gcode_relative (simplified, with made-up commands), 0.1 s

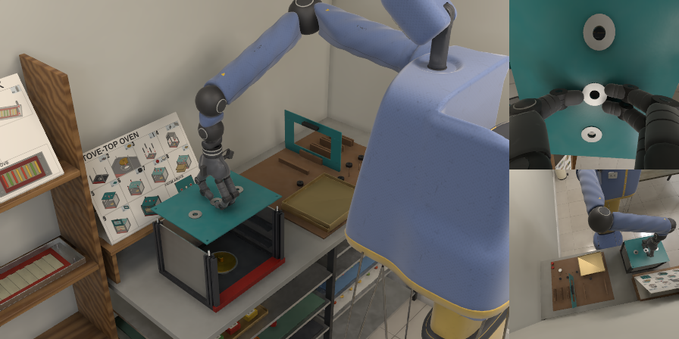R 667 153 268, 0 -1 -100, -100 1 0, 30, tips 0 -28 159, 15 25 160, -15 24 160. Base. Camera -582 1252 1440, 59 -60 -54, -72 -69 -2

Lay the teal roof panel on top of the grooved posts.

G91 G1 X0.1 Y0.0 Z-4.6 A0.0 B0.0 C0.0 S14.7
